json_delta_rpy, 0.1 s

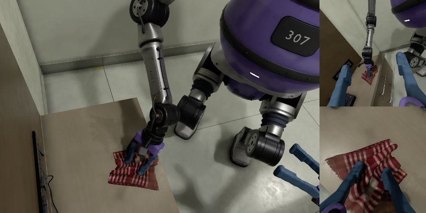R 494 -255 424, 50 -13 -86, -25 -97 0, 43. L 422 94 704, -34 -93 -12, -89 36 -28, 100. Camera 803 -149 1209, -58 -14 -80, -42 89 15

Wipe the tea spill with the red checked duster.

{"right": {"position": {"x": -3.6, "y": -0.2, "z": 11.0}, "grip": 0.60}}
